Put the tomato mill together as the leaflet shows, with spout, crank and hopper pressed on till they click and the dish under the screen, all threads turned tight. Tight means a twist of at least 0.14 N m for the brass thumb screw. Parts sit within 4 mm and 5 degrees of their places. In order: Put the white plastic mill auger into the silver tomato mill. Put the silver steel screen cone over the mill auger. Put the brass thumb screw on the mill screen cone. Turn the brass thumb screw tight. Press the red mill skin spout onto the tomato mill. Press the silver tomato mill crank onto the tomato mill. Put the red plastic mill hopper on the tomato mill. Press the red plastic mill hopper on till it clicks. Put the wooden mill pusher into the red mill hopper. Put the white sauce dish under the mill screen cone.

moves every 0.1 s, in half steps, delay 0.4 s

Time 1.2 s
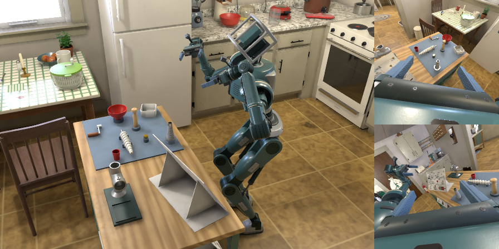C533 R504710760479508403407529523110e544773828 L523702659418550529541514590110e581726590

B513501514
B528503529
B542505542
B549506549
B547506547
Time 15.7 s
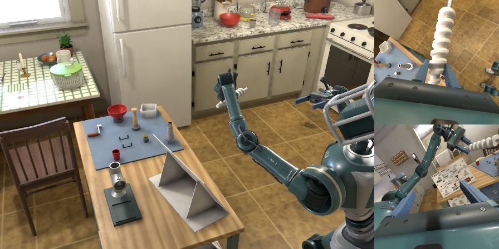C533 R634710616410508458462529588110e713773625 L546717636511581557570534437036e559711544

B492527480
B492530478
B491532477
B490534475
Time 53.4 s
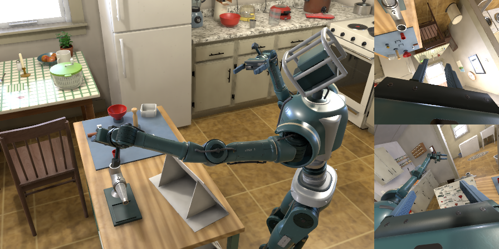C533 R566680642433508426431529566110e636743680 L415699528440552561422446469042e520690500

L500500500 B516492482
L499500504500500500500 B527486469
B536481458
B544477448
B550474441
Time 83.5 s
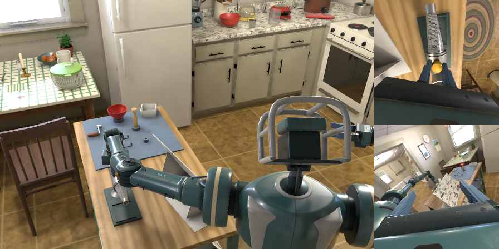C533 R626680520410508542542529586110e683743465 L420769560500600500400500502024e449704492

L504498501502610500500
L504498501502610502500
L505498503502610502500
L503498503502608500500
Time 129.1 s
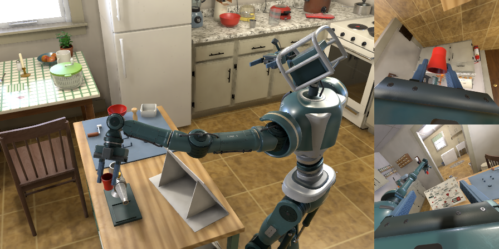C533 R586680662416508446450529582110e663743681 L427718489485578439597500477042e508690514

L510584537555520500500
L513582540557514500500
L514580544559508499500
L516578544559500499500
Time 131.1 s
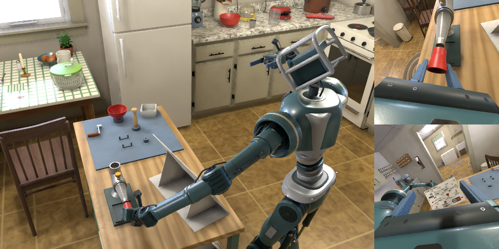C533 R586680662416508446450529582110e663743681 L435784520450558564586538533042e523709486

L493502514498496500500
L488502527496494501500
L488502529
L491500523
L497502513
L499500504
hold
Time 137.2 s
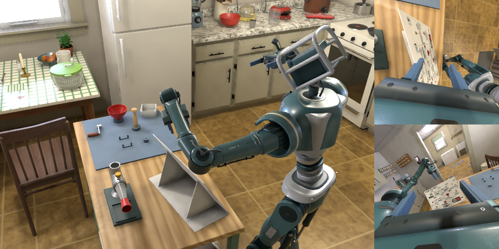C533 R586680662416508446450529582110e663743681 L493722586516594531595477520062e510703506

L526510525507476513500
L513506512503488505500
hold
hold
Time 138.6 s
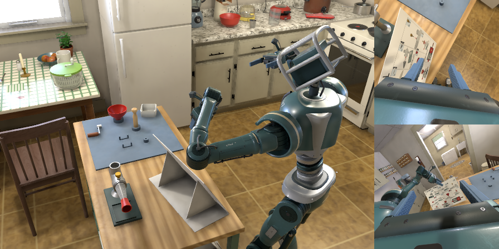C533 R586680662416508446450529582110e663743682 L510728602474591533578500562062e508705515

B501488514
B500487516
B500485517
B500484518
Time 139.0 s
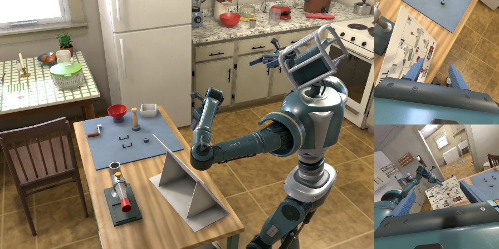C533 R586680663418508443448529580110e662743685 L511728601473591533577500564062e512705514

B500483520
B500482521
B501481522
B501479524
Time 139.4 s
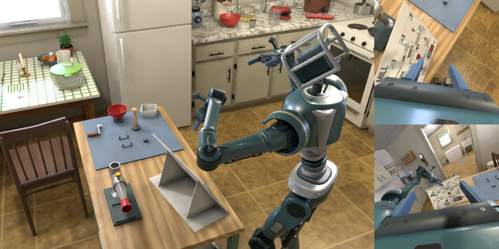C533 R585680665421508440444529578110e661743691 L514728599471591531574500568062e519705513

B500478526
B500477527
B501476528
B501475529
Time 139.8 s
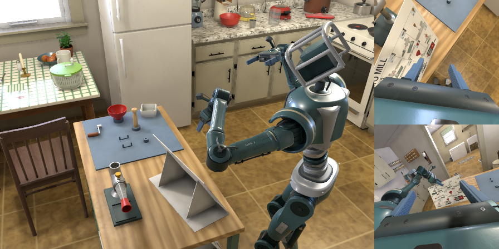C533 R584680668425508435439528574110e658743698 L517728598469591530569500572062e528705512

B501474531
B501473531
B501472532
B501470534
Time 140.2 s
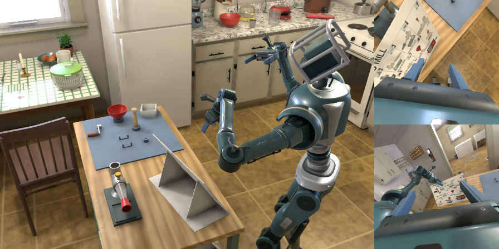C533 R583680671430508429433528569110e654743707 L522728596467590527563500578062e539705511

B501470535
B501469536
B501468537
B501467539
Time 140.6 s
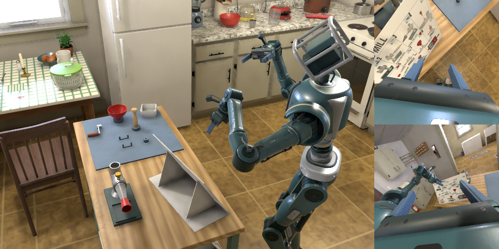C533 R581680675437508422427529562110e648743718 L527728594465591524555500583062e553705512

B501467539
B501466539
B501465540
B501465542
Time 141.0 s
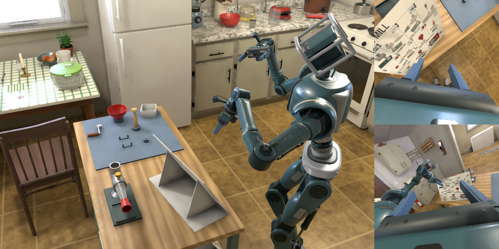C533 R578680680446508416420529553110e640743730 L534728593462591520546500589062e569705514

B501464542
B502463543
B502463543
B502462544
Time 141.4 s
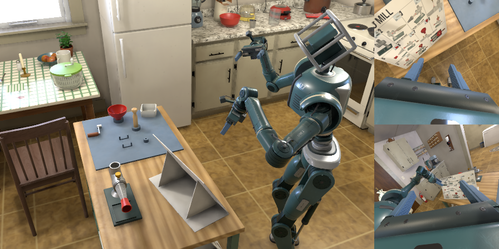C533 R575680684457508410414529543110e630743741 L542728593460591515534500594062e586705518

B501462544
B501461545
B502461546
B502460547
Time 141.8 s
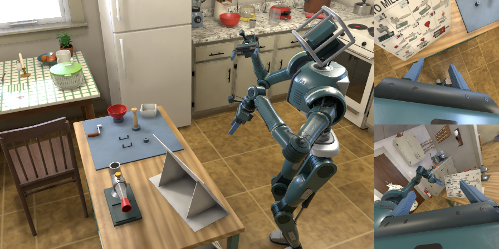C533 R570680688469508405409529532110e618743752 L550728593459590509522500598062e603705525

B502460547
B501460546
B501460546
B502459547
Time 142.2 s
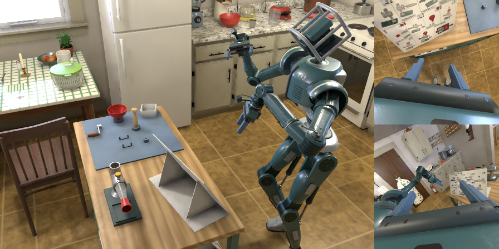C533 R566680692483508402406528519110e604743761 L558728595458590504508500600062e620705535

B502459548
B502460547
B502459548
B502459548
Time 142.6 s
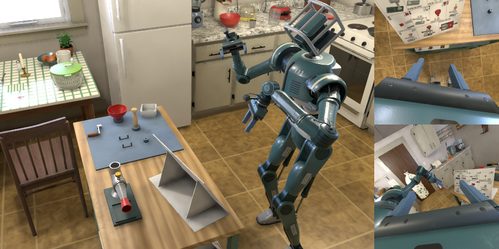C533 R559680695499508400404528503110e583743771 L567728598458590497492500600062e641705551

B502459547
B502460547
B501460547
B501460547
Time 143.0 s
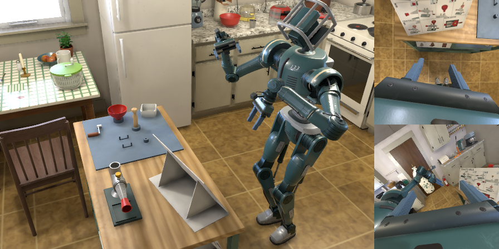C533 R553680696512508401405528491110e570743774 L574728602458590491479500598062e651705562

B502460547
B502460547
B502460546
B501460545
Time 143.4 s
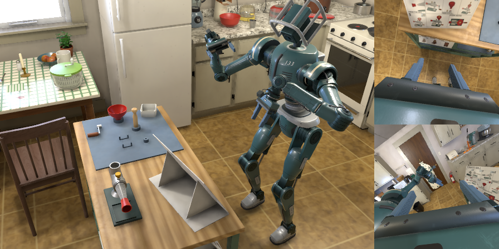C533 R547680698526508404407529477110e552743777 L581728607460591485465500594062e663705579

B501461546
B502462545
B502462544
B502462544
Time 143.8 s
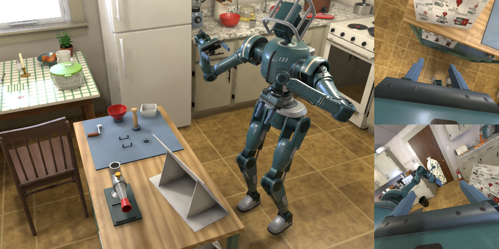C533 R540680698540508408411529464110e534743777 L587728613463591480452500588062e673705597

B501463543
B501464542
B501465541
B501465541
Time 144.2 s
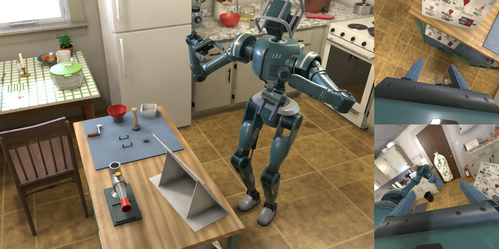C533 R534680697552508415417529452110e517743775 L593728620466591475440500580062e679705616

B501466539
B501467538
B502467538
B502468538
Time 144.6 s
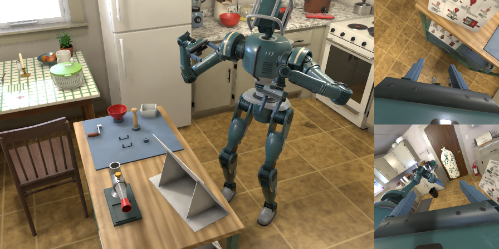C533 R529680696562508422424529442110e501743771 L597728627469590471430500572062e683705634

B501469536
B500470535
B501471533
B501472533
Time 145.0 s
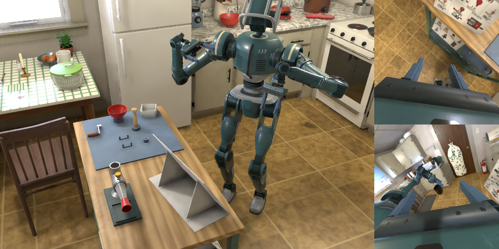C533 R524680694571508430431528433110e488743765 L599728633473590467422500563062e684705651

B501473532
B501474530
B501475529
B500476528
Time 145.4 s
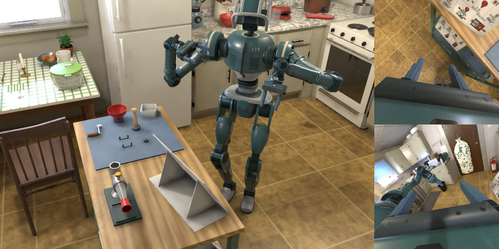C533 R519680692578508438439528426110e476743759 L601728640477590464416500554062e683705666

B500478526
B500479525
B501480524
B501480523
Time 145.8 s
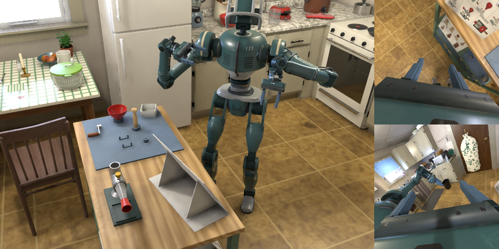C533 R516680690584508446446529421110e466743752 L602728645480591462411500546062e682705680

B500481521
B500483519
B500485518
B500486517
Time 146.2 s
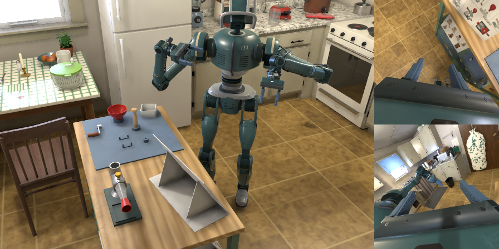C533 R513680688588508453453529417110e459743746 L603728650483591461408500539062e679705690

B500487515
B500488513
B500490512
B500491511
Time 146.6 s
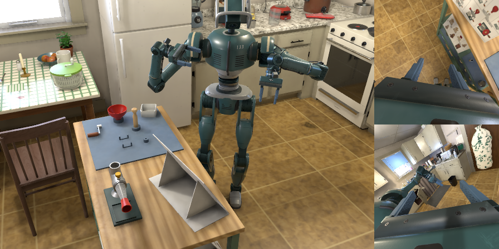C533 R511680686591508458458529414110e453743741 L603728654486591460406500533062e677705699

B500492509
B500493507
B500495506
B500497505
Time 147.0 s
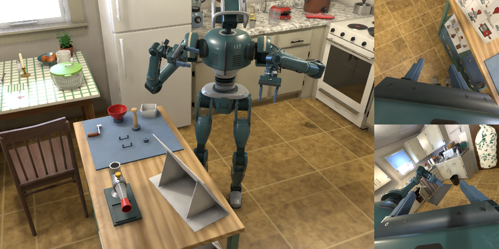C533 R509680684592508462462529412110e450743737 L602728656487591459404500529062e675705705

B500498503
hold
hold
hold
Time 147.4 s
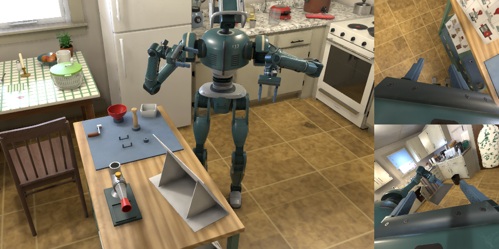C533 R509680684593508464464529411110e448743734 L602728658488591459404500527062e673705708

hold
R500502500 L500502500
R500512500e500510500 L500510500e500510500
R500524500e500526500 L500526500e500526500
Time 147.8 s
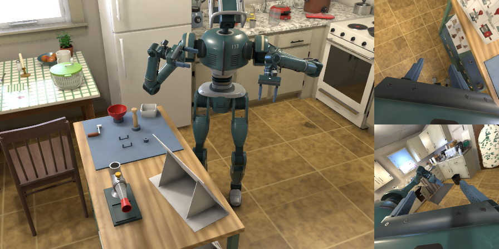C533 R509680683593508465464529411110e447743734 L603728658489591459404500526062e673705708

R500538500e500538500 L500538500e500538500
R500548500e501546504 L500548500e500544502
R500550500e501548506 L500550500e500544502
R500544500e500544502 L500546500e500542502
R500542500e500542500 L500542500e500542500
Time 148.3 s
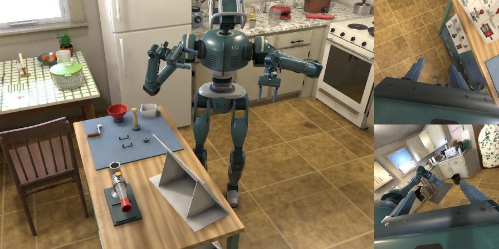C533 R509683684593508465464528411110e447746734 L603731658489591459404500526062e673708709

R500544500e500544500 L500544500e500544500
R500542500e500542498 L500540500e500542500
R500542500e500542498 L500542500e500544500
R500542500e500542500 L500542500e500542500
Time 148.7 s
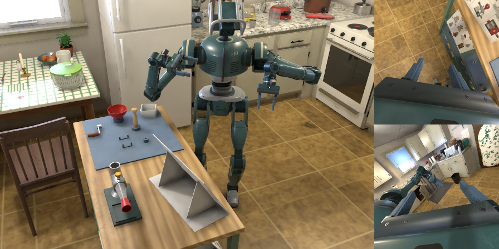C533 R509693683593508465464529411110e448756735 L603742658489591459404500526062e673717709

R500542500e500542500 L500542500e500542500
R500536500e499538496 L500536500e500540498
R500524500e498528490 L500524500e497534497
hold
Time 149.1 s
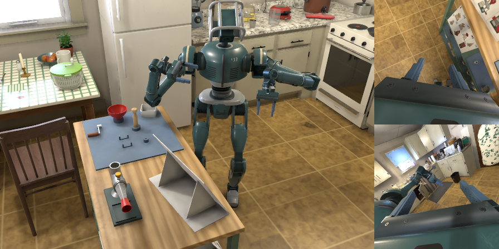C533 R509703684593508465464529411110e448766735 L603751658489590459404500526062e673727709

R500502500 L500502500
hold
hold
hold
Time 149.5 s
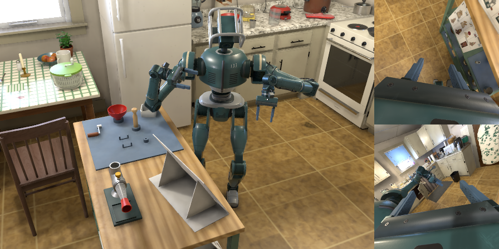C533 R509711683593508465464529411110e447774734 L603759658489591459403500526062e673735708

R473524469521512495460
R448548440545522492460
R436556430553526490460
R436556434551528491460
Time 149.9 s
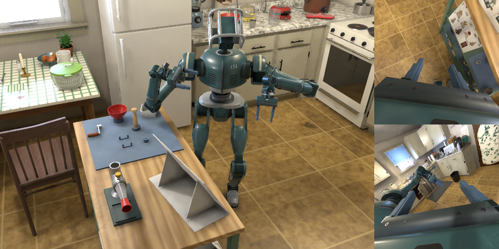C533 R509711683593508465464529411110e447774734 L603759658489591459404500526062e673736708

R437556438551530489460
R435558438551530489460
R432562441551528489463e484486512
R429564446551530491500e485484507
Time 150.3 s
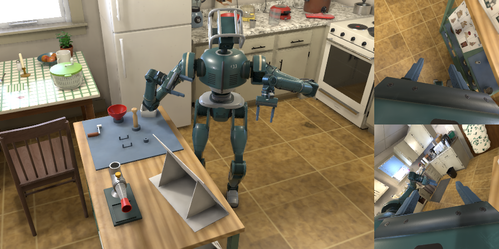C533 R500719673589514456455552428087e444774739 L602759658489591459404500526062e673736708

R430562452549532491500
R427564457547532490500
R422568462547534490500
R420570470547536490500
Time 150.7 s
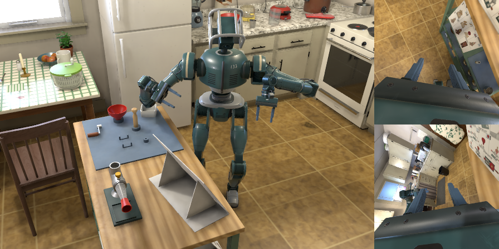C533 R485732660579527445449578465051e439771743 L603759658489591459404500526062e673736708

R418570479545536490500
R413574486545538490500
R411572495543540491500e490488510
R411570503541542491500e492492510
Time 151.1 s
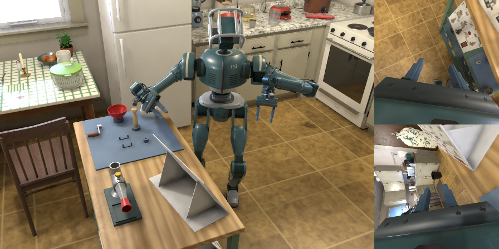C533 R468747650568542440453588509032e436767745 L603759658489591459404500526062e673736708

R408572510541542491500
R410570518541542493500
R407566526540544493500
R407564533538546494500
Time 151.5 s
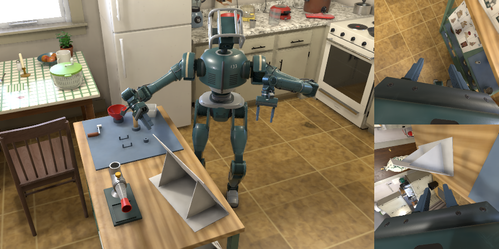C533 R450762647554558439468581549032e433763747 L603759658489591459404500526062e673736708

R405562541536546494500
R404556550536548494500
R408546557534548495500
R409536563534550497500
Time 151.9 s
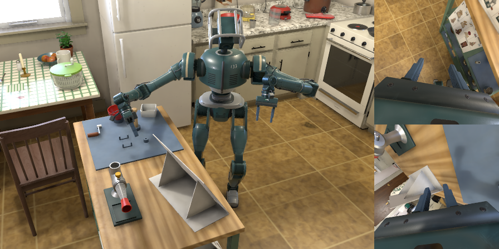C533 R429778651539574444494562578032e431760750 L603759658489591459404500526062e673736708

R413528570534550497500
R414518576532550497500
R416508584531550499500
R419498587529550500500
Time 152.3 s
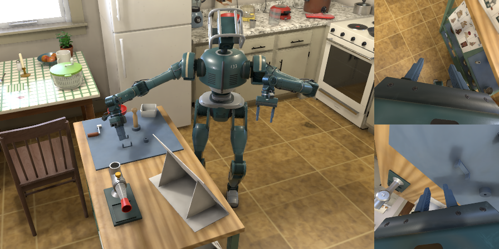C533 R408790662524586454528539588032e428756753 L603759658489591459404500526062e673736708

R420492595529552500500e490476519
R423486599529552502500e490476512
R424484601529552502500
R427484596527550502500
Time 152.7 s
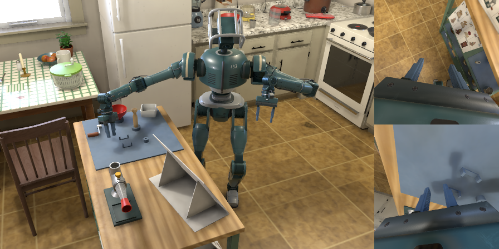C533 R389794679511595470561518577032e425751757 L603759658489591459404500526062e673736708

R445488576521538502500
R464490549515526501500
R482496522508512500500
R495500505
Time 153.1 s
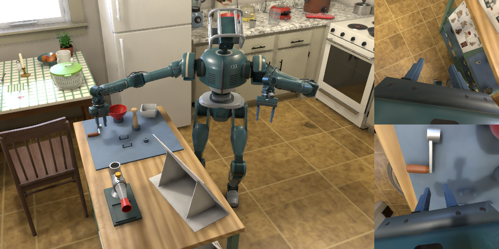C533 R372791701502599488587504549032e423745760 L603759658489591459404500526062e673736708

R500500500
hold
hold
hold
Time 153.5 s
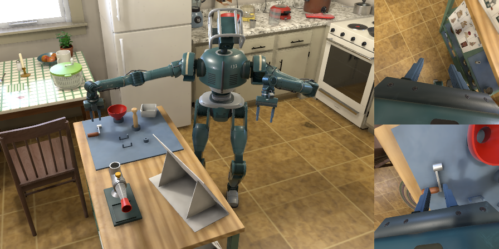C533 R363789713501600499596500530032e423742757 L603759658489591459404500526062e673736708

hold
R501516504
R502534508500502500500
R502552510
R502564510500502500500
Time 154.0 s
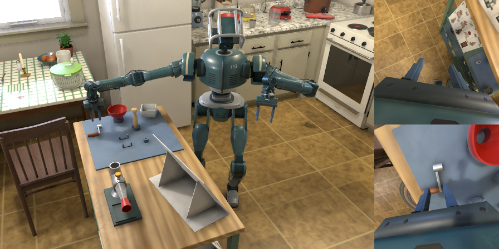C533 R363789713500600500595500530032e423742757 L603759658489591459404500526062e673736708

R501564506
R500556502
R500544500
R500530500
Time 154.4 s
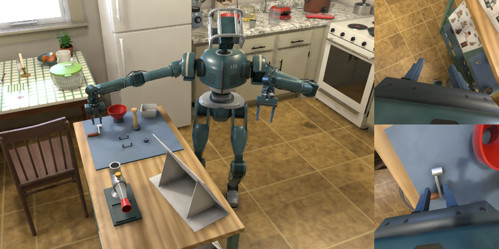C533 R364797714500600500596500529032e423744760 L603759658489591459404500526062e673736708

R500516500
hold
hold
R500504500500500500468
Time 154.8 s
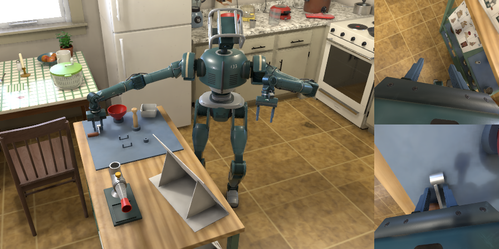C533 R364809715500600500596500529032e424748759 L603759658489591459404500526062e673736708

hold
hold
hold
hold
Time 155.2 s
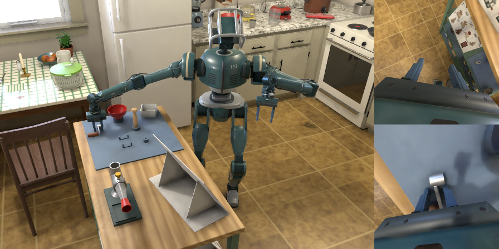C533 R364809715500600500596500529032e425749759 L603759658489591459404500526062e673736708

hold
hold
hold
R500476498
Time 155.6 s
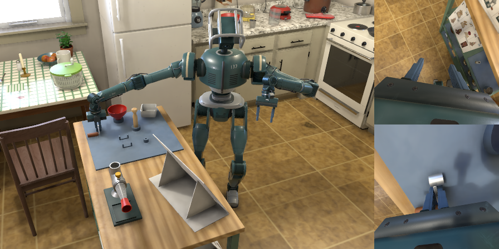C533 R364809715500600500596500528007e425749759 L603759658489591459404500526062e673736708

R500450498
R500444500
R500456500
R500478500
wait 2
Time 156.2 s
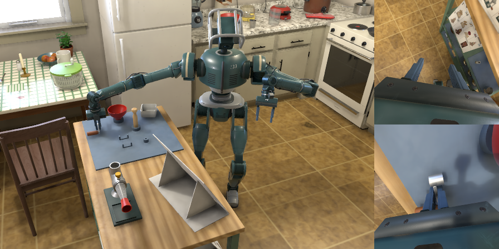C533 R364804715500600500596500528007e424747760 L602759658489591459404500526062e673736708

hold
B502501500
B508504500
B517508501
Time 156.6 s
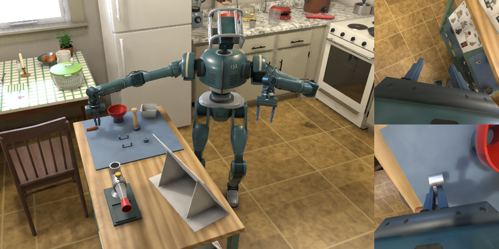C533 R364799715500600500596500528007e423745761 L603759658489591459404500526062e673736708

B527513501
B535517501
R500498498 B543520501
B548523502
B554525502
